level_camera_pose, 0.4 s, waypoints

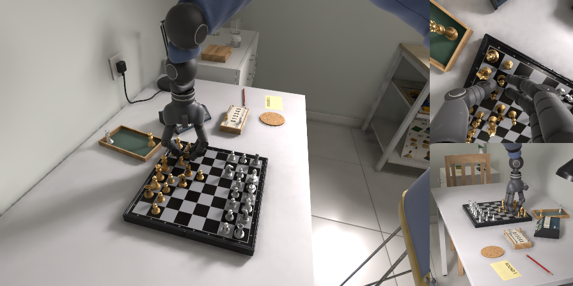R -68 486 572, 1 100 0, 99 -1 14, 16, tips 0 -20 177, 15 18 178, -15 19 178. Camera 532, 2 62 79, 100 -4 0
R483622393501600500599499514016t500500500i500500500m500500500

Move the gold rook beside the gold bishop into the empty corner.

R480609388500600500600500496016t500501500i500499500
